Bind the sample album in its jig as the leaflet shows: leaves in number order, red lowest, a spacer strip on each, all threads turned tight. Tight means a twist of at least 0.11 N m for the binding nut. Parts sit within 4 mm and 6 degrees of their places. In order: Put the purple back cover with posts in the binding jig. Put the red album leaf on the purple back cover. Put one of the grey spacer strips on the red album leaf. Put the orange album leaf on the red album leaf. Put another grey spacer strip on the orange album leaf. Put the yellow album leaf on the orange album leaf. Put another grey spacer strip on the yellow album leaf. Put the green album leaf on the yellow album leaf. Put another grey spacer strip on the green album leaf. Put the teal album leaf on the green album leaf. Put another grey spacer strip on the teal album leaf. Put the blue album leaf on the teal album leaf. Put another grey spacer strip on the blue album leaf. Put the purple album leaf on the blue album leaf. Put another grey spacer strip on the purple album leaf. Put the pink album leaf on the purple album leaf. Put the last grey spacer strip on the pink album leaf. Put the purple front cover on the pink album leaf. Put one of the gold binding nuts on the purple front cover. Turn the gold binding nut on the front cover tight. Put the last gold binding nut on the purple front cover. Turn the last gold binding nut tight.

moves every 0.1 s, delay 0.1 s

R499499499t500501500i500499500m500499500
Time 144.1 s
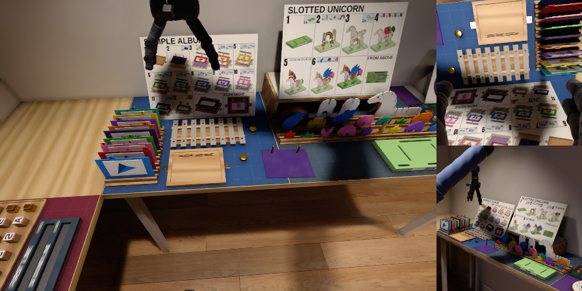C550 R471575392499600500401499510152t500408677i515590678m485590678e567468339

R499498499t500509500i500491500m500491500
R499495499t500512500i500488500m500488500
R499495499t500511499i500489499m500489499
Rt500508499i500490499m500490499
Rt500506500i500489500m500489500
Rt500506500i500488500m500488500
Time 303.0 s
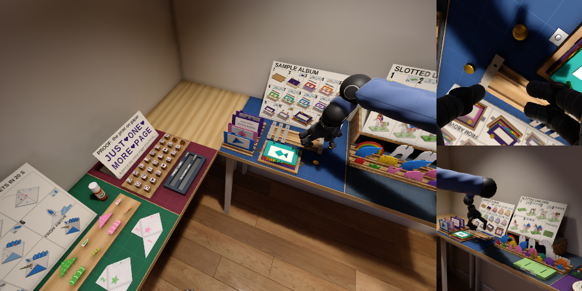C550 R611684415516595526401515507044t500460666i515527660m485527660e661578313

R529516526484527513500t500508495e470477541
R522510519489521510500t500506499m500498500e474485533
R514505511493513507500t500505500e482491520
R506501505497507503500t500505500e489496511
R501500501t500504499i500499499m500499499e494501505
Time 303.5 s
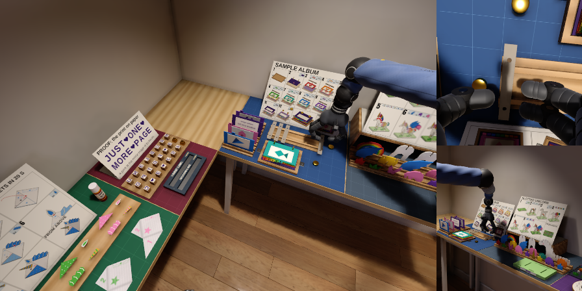C550 R624692425500600500409500542029t500472659i515524660m485524660e651570326

Rt500501500i500500499m500499500
Rt500501500i500500499m500500501
R498499499500500500500i500500501m500500501
R499504499i500500501
R499510499m500500499
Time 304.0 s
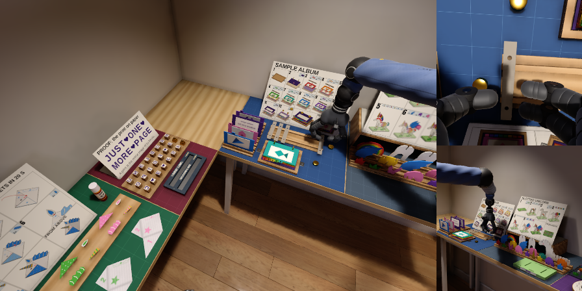C550 R624692425500600500410500543026t500475659i515523660m485524661e651571327

R499513499
R499514499
R498513499
R498511499
R499507499
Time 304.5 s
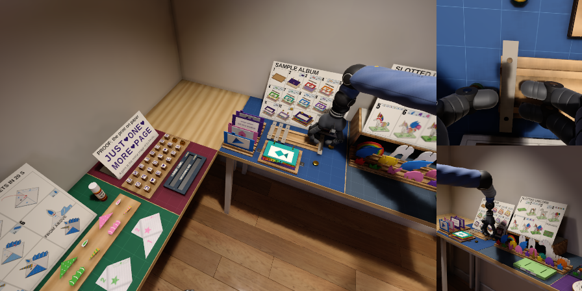C550 R624700425500600499410500543026t500475659i515523660m485523660e649575328

R499503498
hold
R499498499
hold
Rt500505500i500495500m500495500
hold
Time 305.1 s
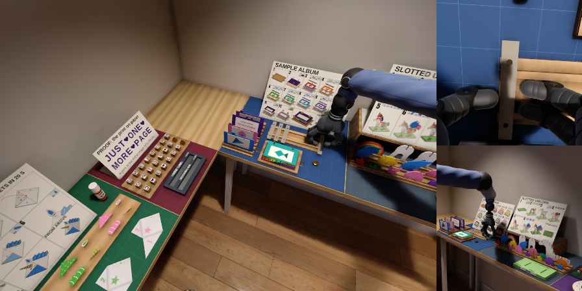C550 R624702425500600500410500543026t500475659i515523660m485523660e649576328

Rt500504500i500495500
Rt500503500i500495500m500495500
Rt500503500i500495500
Rt500503500i500495500m500495500
Rt500500499i500499499m500500499
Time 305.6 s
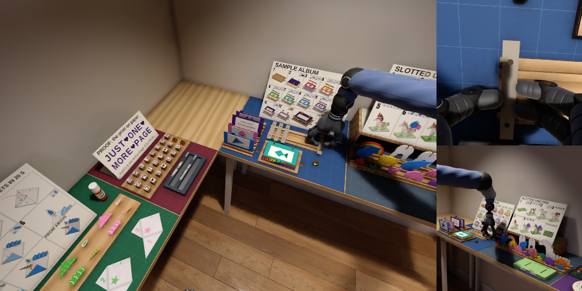C550 R624702425500600500410500543014t500480659i515516661m485517660e649576328

Rt500502498i500498498m500499499
hold
Rt500503499i500497499m500498500
hold
Ri500498500
Rt500502499
hold
R499498499
R499495499
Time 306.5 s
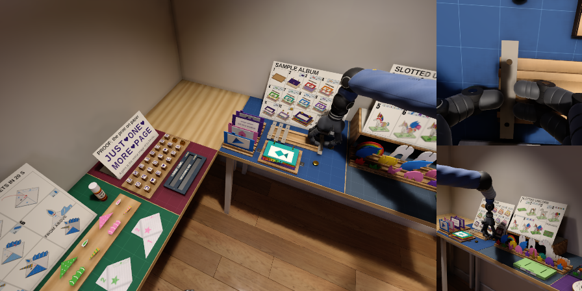C550 R624702425500600500410500543011t500481658i515515660m485516660e649576328

R498490499500499500500t500503499i500498499m500497499
R494485498500496500500
R487479496500489500500
R477476494500482500500
R468475493501476500500e498483505
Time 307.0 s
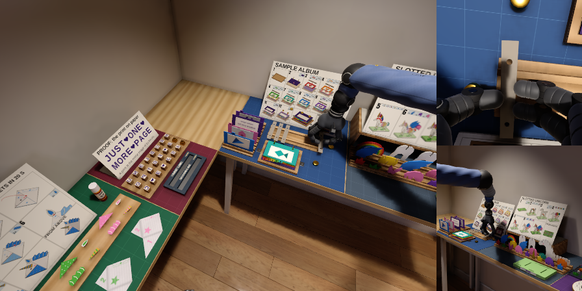C550 R620695424500600500405500532011t500481658i515515660m485516660e650571327

R461477491500472500500
R457478490500470500500
R456481491500470500500
R456484490500470500500
R456487490500470500500
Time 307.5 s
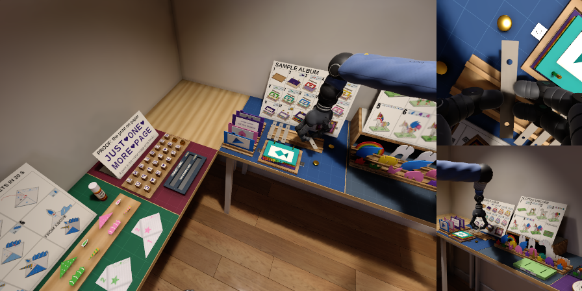C550 R598684420500600502403500478011t500481658i515515660m485516660e648562331

R458491490500469500500e487491512
R460496490500468500500e486492513
R464502490500467500500
R471508491499468500500
R480511492498473500500
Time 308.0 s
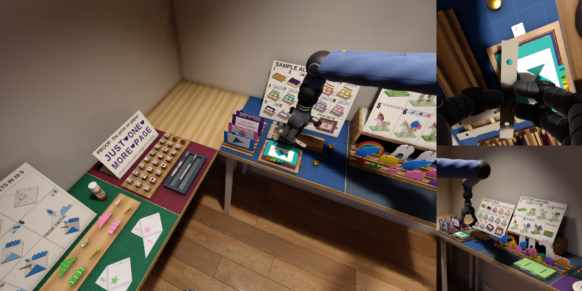C550 R577682416500600502434501425011t500481658i515515660m485516660e641558337

R489513494499480500500
R494510496499487500500
R498505497499493500500
R499501498
hold
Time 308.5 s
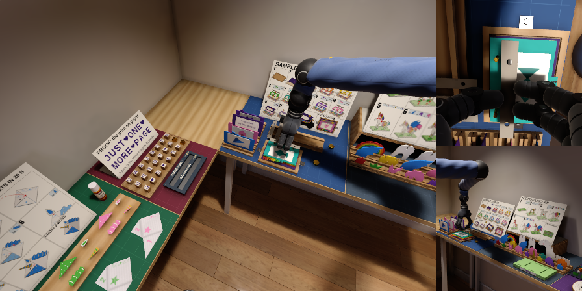C550 R573688414500600500458500409011t500481658i515515660m485516660e639560339

hold
R501500504
R503501508501501500500
R503501509
R503501509500502499500
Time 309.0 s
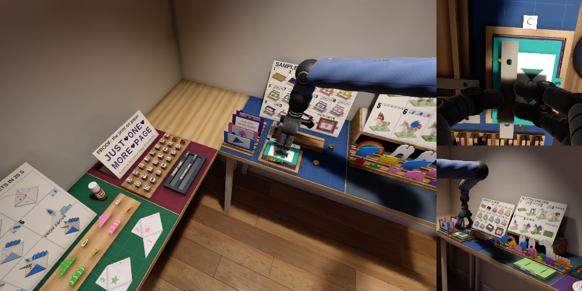C550 R574688416500600500457500410011t500481658i515515660m485516660e638561340

R502500505
R499500500e497501502
R499501499e498501501
R499502499e498503501
R499503499e498503501
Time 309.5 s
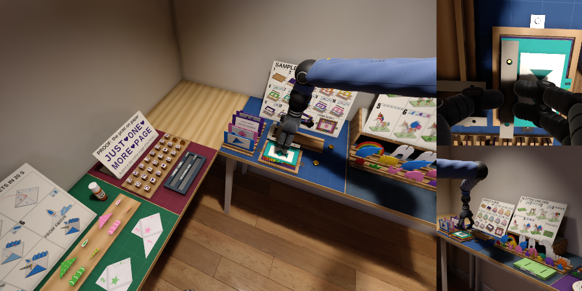C550 R575691418500600500455500411011t500481658i515515660m485516660e636562341

R499503499e499504500
R499503500
R499504499
hold
R499500499
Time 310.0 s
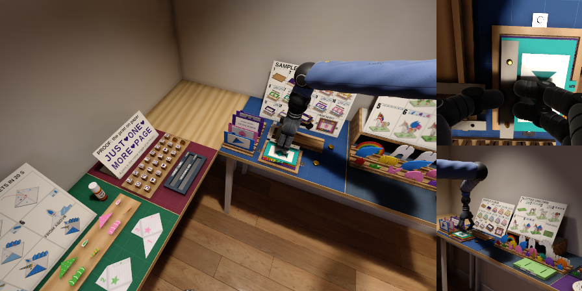C550 R575693418500600500455500411011t500482659i515515660m485516660e636562341

hold
hold
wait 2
R499505499i500498500m500496498
R499510499t500502499i500499500m500497498
R499507499t500501500m500499500
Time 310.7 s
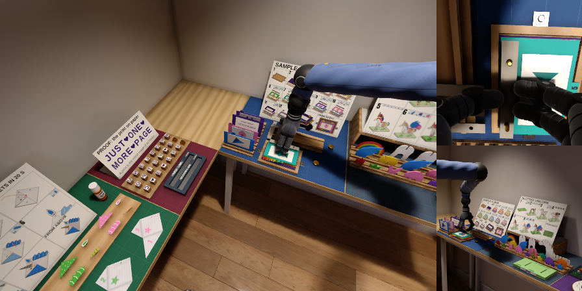C550 R575696418500600500455500411011t500481659i515515660m485515660e636564341

Rt500499500i500501500m500501500
Rt500498500i500503500m500503500
Rt500496500i500504500m500504500
R499498499t500495500i500505500m500505500
Rt500493500i500509500m500508500
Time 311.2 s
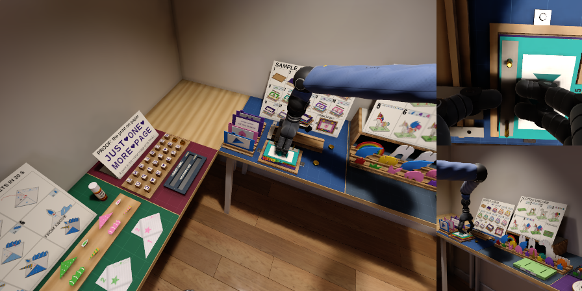C550 R575696418500600500455500411019t500478659i515518660m485519660e636564341

Rt500495500
hold
hold
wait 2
R499497499
R499493499
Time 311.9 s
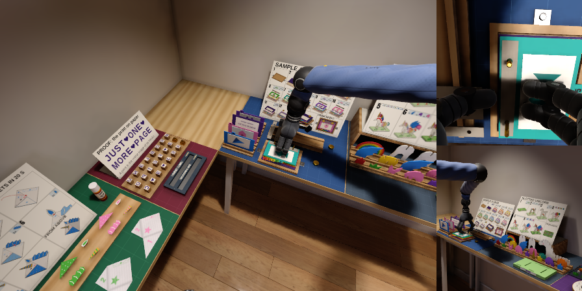C550 R575696418500600500455500411030t500473659i515526660m485526660e636564341

R499488499
R499477499
R499469499
R499478499
R499492499
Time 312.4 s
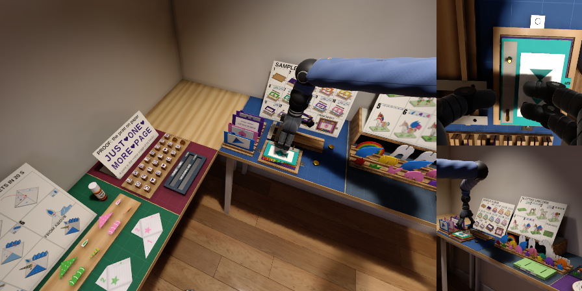C550 R575686418500600500455501411030t500473659i515526660m485526660e638559340

hold
hold
Rt500498503i500502503m500502503
Rt500487512i500516513m500516513
Rt500464519i500539519m500539519
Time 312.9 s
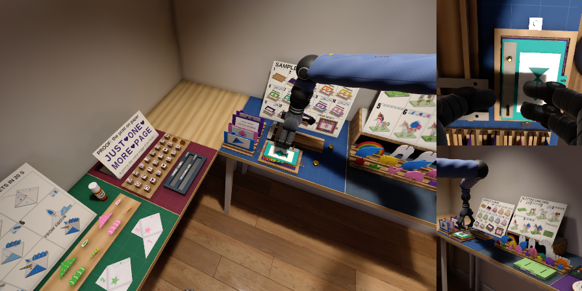C550 R575686418500600500455500411034t500471661i515528663m485528662e637559340

Rt500448515i500549514m500549514
Rt500453505i500542505m500542505
hold
Rt500487497i500514498m500514498
hold
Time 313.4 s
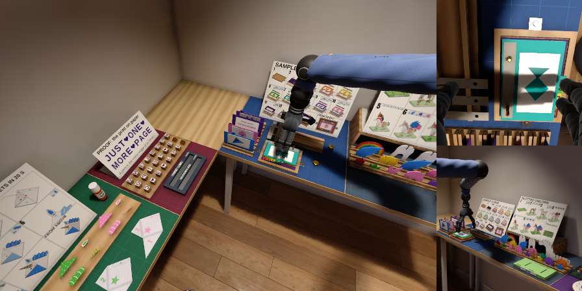C550 R575686418500600500455500411152t500411677i515585679m485585679e637559340

hold
R498493499500494502500t500509500i500491500m500491500
R498488498500488503500t500513500i500488500m500488500
R497480497500479505500t500512499i500490499m500489499e507487495
R495474497500471506500t500509499i500491499m500490499e507481495
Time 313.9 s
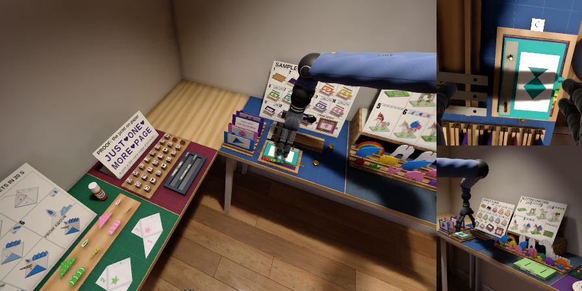C550 R574683417497600500468499405138t500419677i515580679m485580679e640556338

R492471497501466506500t500507500i500489500m500489500
R488473497502465506500t500506500i500489500m500488500
R485476498503465505500t500506500i500488500m500488500
R484478499505465504500t500507500i500489500m500488500
R481482498505466502500t500507500i500488500m500488500e493484504
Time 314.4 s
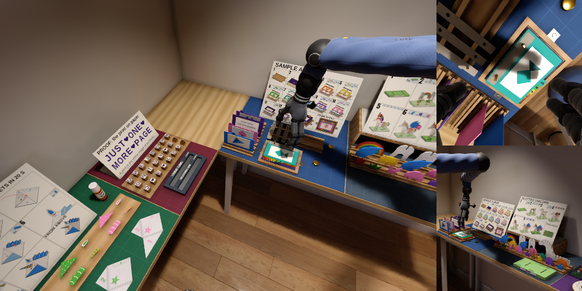C550 R568669417487599499532503405110t500430677i515563678m485562678e641546336

R478484498505466501500t500508500i500488500m500488500e489483507
R475485499505466500500t500508500i500488500m500488500e488486508
R474488499506466500500t500509500i500488500m500488500e486487509
R473491500506466499500t500509500i500488500m500488500
R472493500505466497500t500509500i500488500m500488500
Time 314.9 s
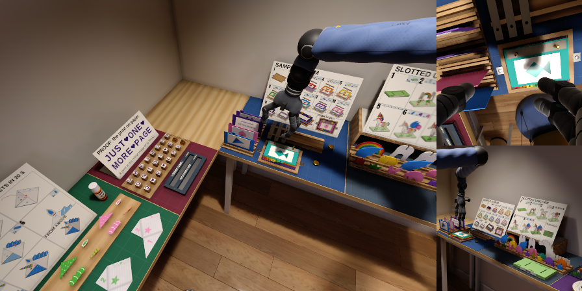C550 R556662417487599501583512446080t500443677i515545678m485544678e634536341

R470495500505466497500t500511500i500488500m500488500
R469496500505466497500t500512500i500488500m500488500
R469498500504465496500t500512500i500487500m500488500
R469500500504465495500t500512500i500487500m500488500e464487518
R470502501503465495500t500512500i500487500m500488500e463487517
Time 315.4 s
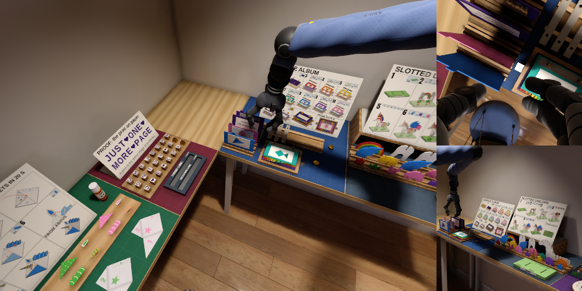C550 R540661418492600503599507511044t500460677i515527678m485526678e618529350

R470502501502464496500t500512500i500489500m500489500e463490516
R472504501501465496500t500512500i500494500m500495500
R474504501500465497500t500512500i500496500m500496500
R476505501499465497500t500512500
R478505501499467498500t500501499i500497499m500497499
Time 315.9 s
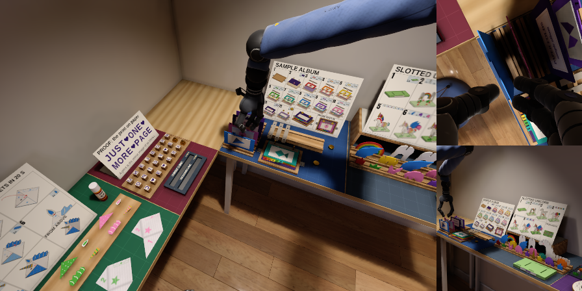C550 R525664419498600502570500571013t500479677i515514679m485514678e599523358

R482504500499475499500t500502500i500499500m500499500e471494508
R489502500499484499500t500502499i500499499m500499499e469481504
R494500499500492500500t500506499i500497499m500497499e476483502
Rt500502500i500501500m500501500
Ri500499500m500499500
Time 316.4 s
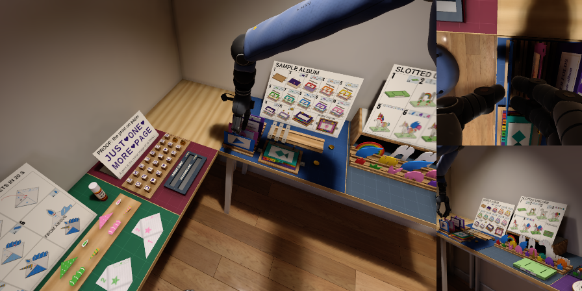C550 R519666420500600500542500591005t500485676i515512678m485512677e587516359

Rt500502499i500498499m500498499
R500499500t500501501i500501501m500501501
R501503500i500502501m500502501
R502508499
R501511499i500501500
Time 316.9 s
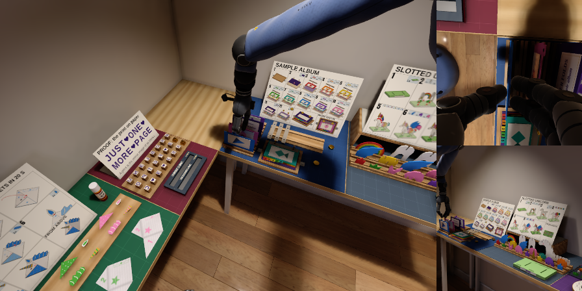C550 R520667420499600500542500591005t500485677i515513678m485513678e587517360

R500512499e494509504
R499512499
R499512499
R499509499
R499506499
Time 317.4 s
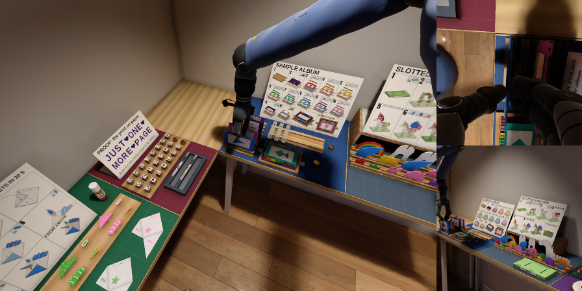C550 R520674420499600500542500591005t500485677i515513678m485513678e586521361

R499504499
R499504499
R499502499
hold
Rt500505500i500496500m500496500
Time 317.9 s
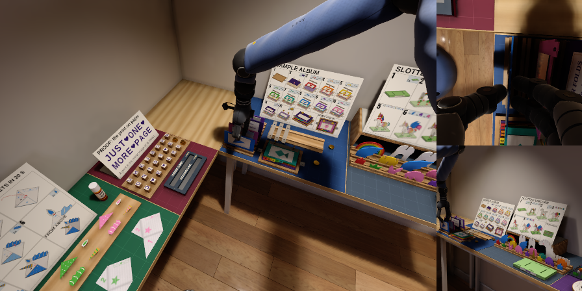C550 R520677420499600500542500591005t500485677i515513678m485513678e586522362

Rt500506500i500495500m500495500
Rt500506500i500495500m500495500
Rt500505497i500496498m500496498
Rt500515492i500489494m500489494
Rt500523487i500482491m500482491
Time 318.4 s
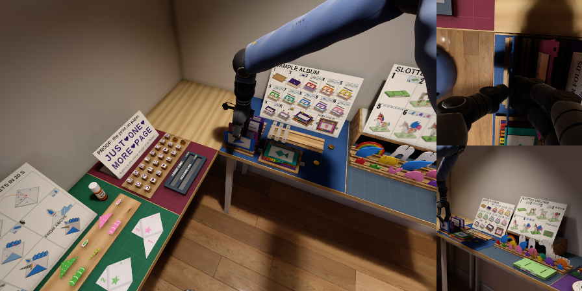C550 R520677420499600500542500591000t500489677i515510678m485510678e586522362

Rt500525486i500481491m500481491
R499498499i500481491m500481491
R499495499
R499490499
R499480499499500500500
R499470500498500500500e499481495
